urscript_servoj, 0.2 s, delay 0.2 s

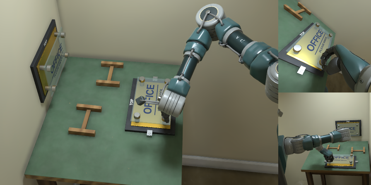R joints 79 78 -108 126 59 -104 164, 319 -379 907, 1 0 -100, -36 -93 -1, 13, tips 8 33 123, 26 61 125, 8 61 125, -10 43 56, -22 42 51. Torso joints 750. Base. Camera 597 399 1919, -15 -67 -73, -98 21 1
servoj([1.3729, 1.3668, -1.8843, 2.2049, 1.0321, -1.8111, 2.8620])
rq_move(221)
set_thumb([0.008, 0.033, 0.123])
set_index([0.026, 0.061, 0.125])
set_middle([0.008, 0.061, 0.125])
set_ring([-0.010, 0.043, 0.056])
set_little([-0.022, 0.042, 0.051])
set_torso([0.750])
set_base([0.000, 0.000, 0.0000])

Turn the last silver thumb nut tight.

servoj([1.3652, 1.4017, -1.9007, 2.2578, 0.9097, -1.7745, 2.7085])
rq_move(217)
set_thumb([0.007, 0.032, 0.123])
set_index([0.026, 0.062, 0.125])
set_middle([0.008, 0.063, 0.125])
set_ring([-0.011, 0.042, 0.056])
set_base([0.000, 0.000, 0.0003])
